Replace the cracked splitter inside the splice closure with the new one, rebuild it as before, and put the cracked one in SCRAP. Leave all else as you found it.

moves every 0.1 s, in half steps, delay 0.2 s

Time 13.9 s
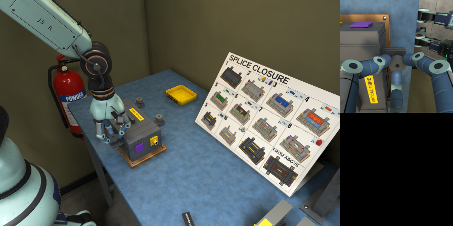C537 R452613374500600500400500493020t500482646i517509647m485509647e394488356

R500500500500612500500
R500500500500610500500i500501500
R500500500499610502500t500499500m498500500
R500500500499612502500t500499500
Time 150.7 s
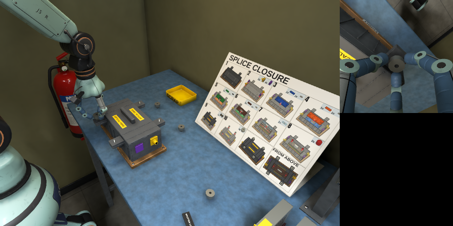C537 R432612403500600500430500572029t500478647i520511647m480511647e392488356

R500500500500616500500
R500500500500616500500
R500500500500616500500
R500500500500618500500
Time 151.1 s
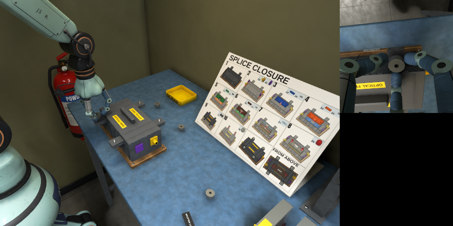C537 R432612403500600500512500599029t500477647i520511647m480511647e392488356

R500500500500616500500
R500500500500618500500
R500500500500618500500
R500500500500616500500
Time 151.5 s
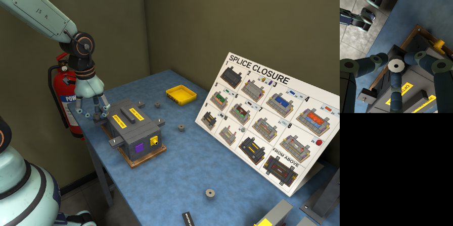C537 R432612403500600500577500563029t500477647i520511647m480511647e392488356

R500500500500618500500
R500500500500616500500
R500502500500618500500
R500506500500610500500
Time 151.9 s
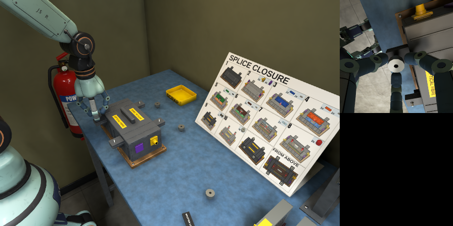C537 R432612403500600500595500469029t500477647i520511647m480511647e393488356

R500504500500568500500
hold
hold
hold
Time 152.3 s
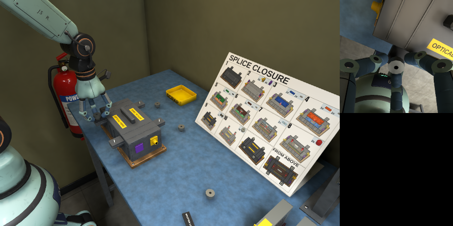C537 R432613403500600500549500413029t500477647i520511647m480511647e393488356

R500502500t500505500i495498500m504497500
hold
R500502500t500505500i495498500m504497500
R500502500500492500500t500501500i499499500m501500500
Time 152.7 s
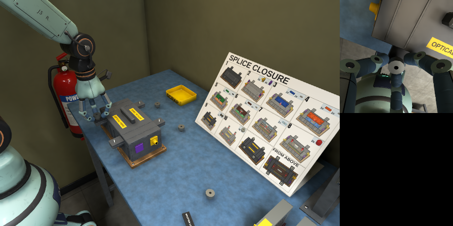C537 R432613403500600500549500413025t500480647i518510647m482510647e393488356

R500502500500452500500t500504498i494496497m506497497
R500500500500408500500t500508496i489493494m511494494
R498500499500388500500t500511495i486491492m514492492
R498500499500384500500
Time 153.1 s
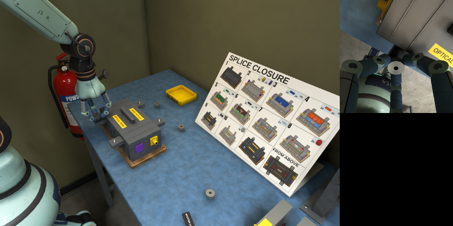C537 R432613403500600500562500421022t500481647i516510647m483509647e393488356

R500498500500382500500
R500498500500382500500
R500498500500382500500i488492493
R501498498500382500500
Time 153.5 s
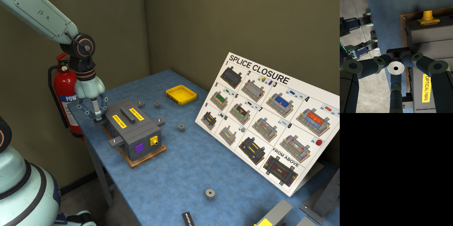C537 R432613403500600500600500507020t500482646i515509646m484509646e393488356

R501498498502382501500
R500498500500384500500
R500498500500382500500
R500498500500382500500
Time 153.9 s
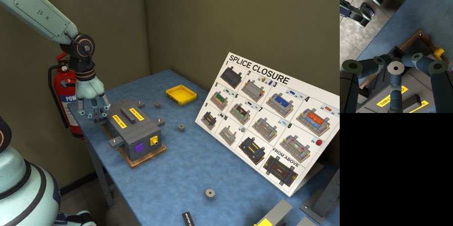C537 R432613403500600500557500582020t500482646i515509646m484509646e393488356

R503498499500384500500
R500500500500384500500
R500500500500384500500
R500500500500384500500
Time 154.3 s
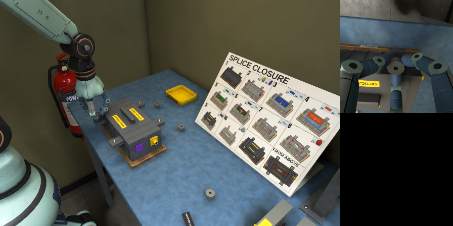C537 R432613403500600500472500596020t500482646i515509646m484509646e393488356

R500500500500384500500
R502500501500384500500
R502500501502384501500
R500500500502384501500
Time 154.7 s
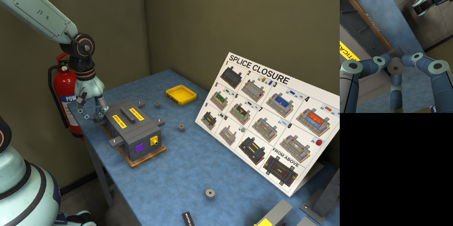C537 R432613403500600500408500538020t500482646i515509646m484509646e393488356

R500500500501382498500
R499498502501392498500m512493494
R500494500500434500500
R500492500500476500500
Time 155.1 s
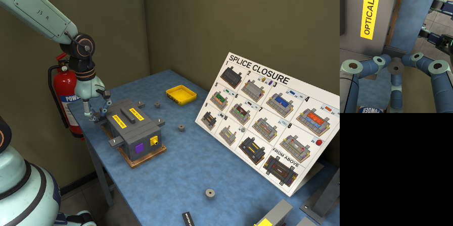C537 R432613403500600500411500454020t500482646i516509646m485509646e393488356

Rt500509496i489494495m509493496
R500498500500500500500
Rm510493495
Ri490493495
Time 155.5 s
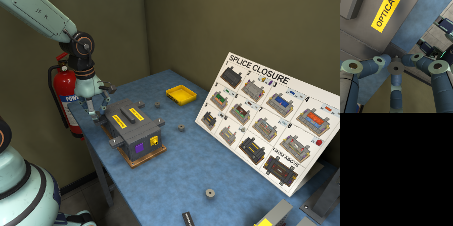C537 R432612403500600500422500437020t500482646i515509646m484509646e392488355

R500498500
R500486500500506500500t500508496i492494495m510495495
R503472502500514500500t500507497i492494496
R525460513500530500500i493495496m509495496
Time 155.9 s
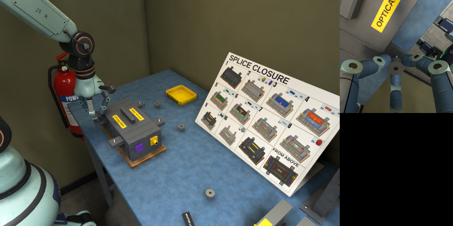C537 R432612403500600500422500437020t500482646i515509646m483509646e392488355

R550454525500544500500m508495496
R580470539499550502500
R602490548499552502500i492494496
R610502554500554500500i491494496m509494496
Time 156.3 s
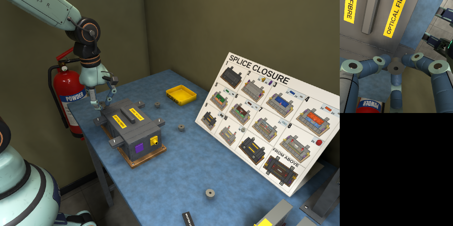C537 R439603406500600500409500459020t500482646i516509646m484509646e391488354

R610502554501554498500
R609500553499552497500
R609502553499552497500
R609510553501554498500
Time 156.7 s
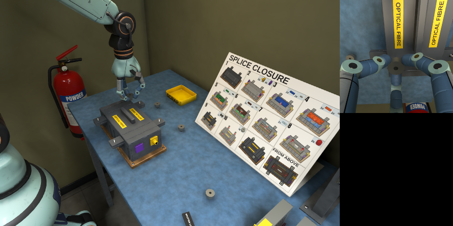C537 R464603418499600500400499499020t500482646i516509646m484509646e406493368

R602524548501556498500
R580560539501556498500
R556594528501554498500
R539604520501550498500
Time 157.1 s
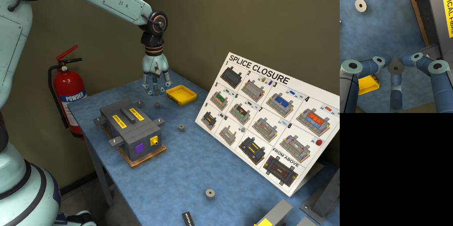C537 R486607428499600500408499540020t500482646i515509646m484509646e423504379

R528596515499544497500
R518578509499536497500
R508558505501526498500
R502540501501518498500
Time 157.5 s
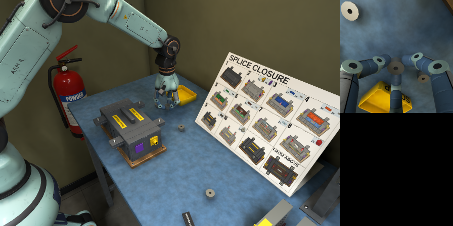C537 R495628432500600499428500570020t500482646i515509646m484509646e435517388

R498528499501512498500
hold
R500504500
hold
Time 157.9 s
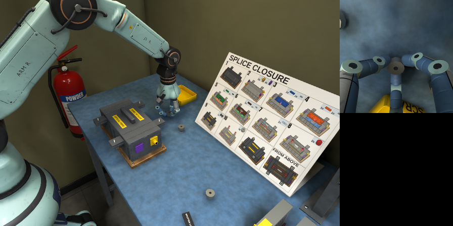C537 R495636432500600500438500578020t500482646i515509646m484509646e439522391

hold
Rt500506497i494496497m506496497
Rt500502499i498499499m502498499
R500498500t500499500i501501500m499501500
Rt500497500i503501500m497502500
Rt500495500i504502500m496502500
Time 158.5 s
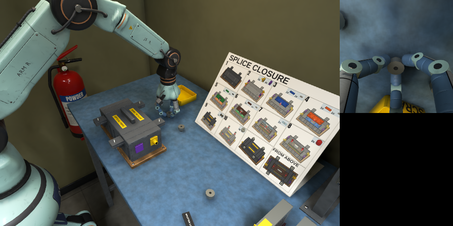C537 R496636432501600500437500578021t500482646i516509646m483509647e439522391

Rt500494500i505503500m496503500
Rt500497500m497502500
hold
R499498502
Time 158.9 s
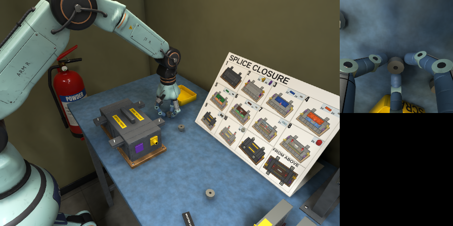C537 R496636432501600500437500578030t500476646i520511647m480511647e439522391

R500488500
R500474500
R500466500
R500466500
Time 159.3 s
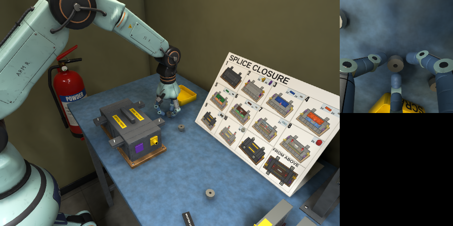C537 R496634432501600500437500578034t500475646i522513647m478512647e438521390

R500480500
hold
R500500500
hold
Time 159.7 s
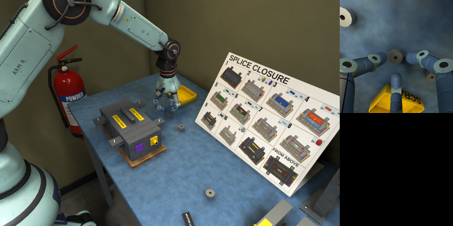C537 R496629432501600500437500578034t500475646i522513647m478512647e436519389

R498498499500504500500t500494500i505503500m495503500
R494482494500516500500t500484500i513508500m486508500
R488460490499530502500t500485500
R480434483499550502500
R473416476500566500500i504502500
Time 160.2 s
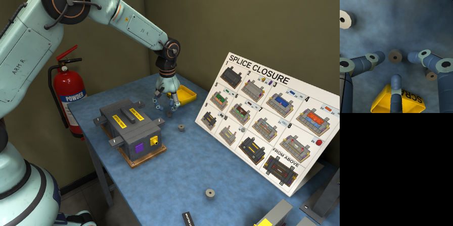C537 R495628432500600500440500580041t500472647i525514647m476514647e436517388

R461414464500578500500
R449422453499584502500
R436450440499586502500
R425478431499584502500
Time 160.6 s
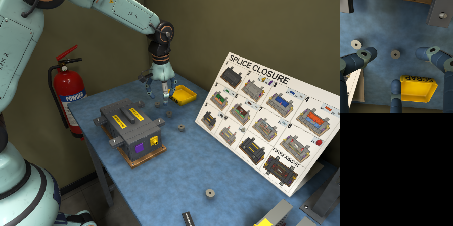C537 R489610426501600500485500599066t500459647i535520647m464520647e427507381

R420492428499580502500
R422496429499576502500
R433498438499566502500
R447498452499552502500
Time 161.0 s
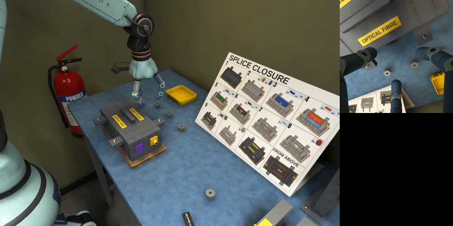C537 R473603412500600500547499588066t500459647i535520647m464520647e412495369

R462498466499538502500
R476498478499524502500
R489500488499512502500
R496500495
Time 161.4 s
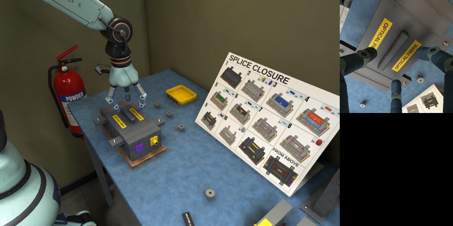C537 R461603402500600501577499564066t500459647i535520647m464520647e401490361

hold
hold
R500520500
R500540500
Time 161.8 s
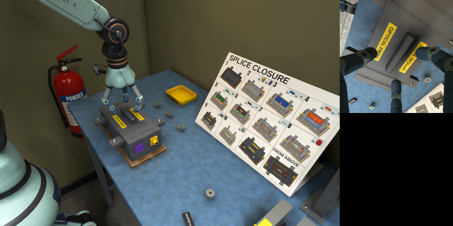C537 R459603400500600500582500558066t500459647i535520647m464520647e400490360

R502540501
R502530501
R500518500
R500506500
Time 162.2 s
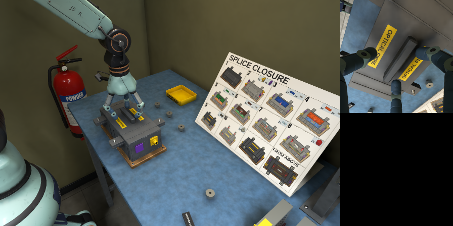C537 R459610400499600500582500558066t500459647i535520647m464520647e403491363

hold
hold
Rt500510500i491495500m510495500
Rt500507504
Rt500513501i491495500m509495500
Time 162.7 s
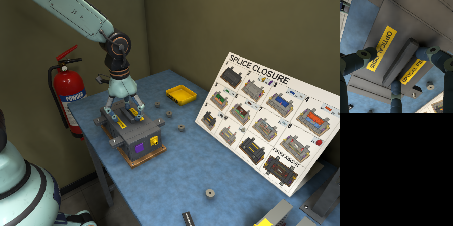C537 R459611400500600500582500558066t500459647i535520647m464520647e405492364

Rt500515499i494497500
Rt500518496i494496500m505496500
Rt500517496i494495499
Rt500516495i494495498m504496499
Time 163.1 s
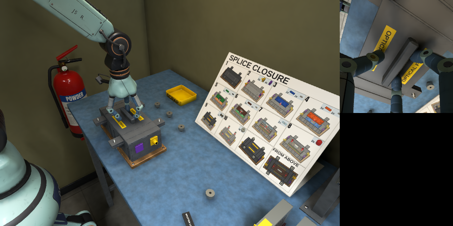C537 R459611400500600500582500558042t500474648i526516647m474516647e405492364

R498500499t500516494m503496498
Rt500515494i498496497
Rt500515495i500495497m502495497
Rt500515494i501493497m501493497
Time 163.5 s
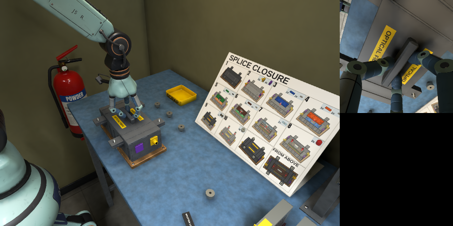C537 R459611400500600500582500558028t500489645i523514647m476515647e405492364

Rt500516493i502490498m500490497
R500496500
R502484501
R502468501
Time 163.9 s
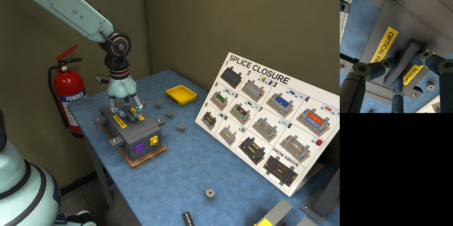C537 R459611400499600500582500558029t500493646i524517646m476517646e405492364

R502458501
R502454504i499496501m500496501
R494454513i499495502m500495502
R481458526i499492502m501491502
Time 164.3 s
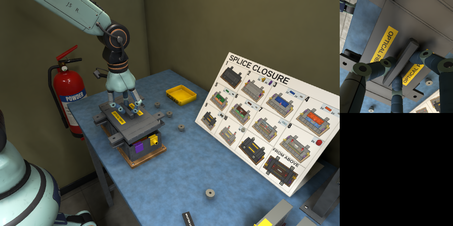C537 R459605400499600500582501558029t500491647i525516646m475516646e402491361

R460472548i499487500m501487500
R443488568i497485497m503485498
R436498575i499486496m502485496
R433502579500500500500
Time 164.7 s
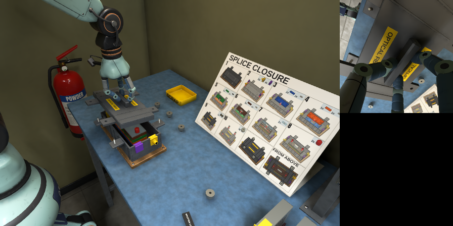C537 R453598408500600500582500558029t500494646i525518649m475518649e397489359

R433502579
R435502577
R433500579
R435500577
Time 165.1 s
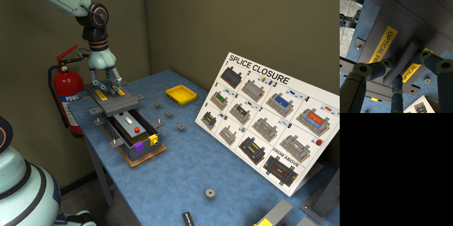C537 R438598425501600499582500558029t500492647i525517648m475516648e397490363

R433502579
R436506578
R442522569
R452544557
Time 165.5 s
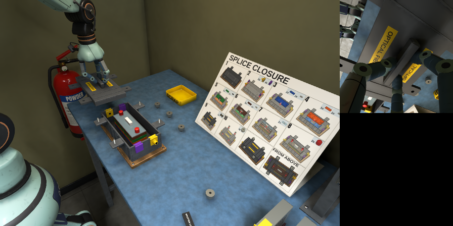C537 R424599443501600499582500558029t500492647i525517648m475516648e398492371

R470570536
R487588517
R494588506
R498574503
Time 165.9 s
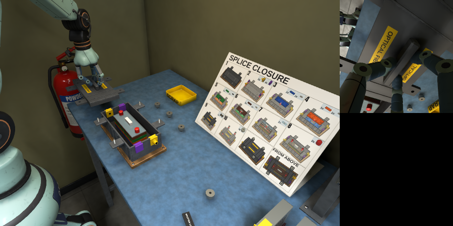C537 R415611453500600499582500558029t500492647i525517648m475516648e399496383

R498560503
R499546502
R500534500
R499526497
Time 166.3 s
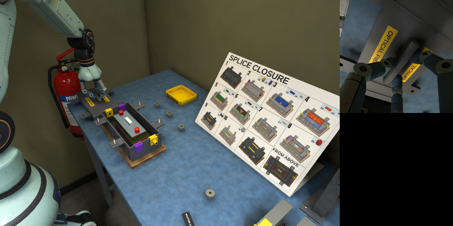C537 R414627455500600500582500558029t500492647i525517648m475516648e402502393

R499514497
hold
hold
R500506500t500508496i500499500m500499500
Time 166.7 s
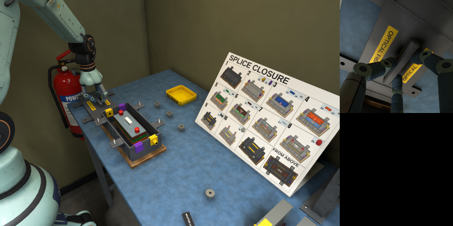C537 R415631454500600500582500558029t500492647i525517647m476516648e402504396

R500504500t500500501i500500501m501500500
Rt500498500i502501500m498501500
R500500500t500496500i504501500m496501500
R500478500t500484499i510503499m490503499
R500452500t500474499i514505499m486505499
R499440497t500481499i508502499m492502499
R501444498i501499500m500499500
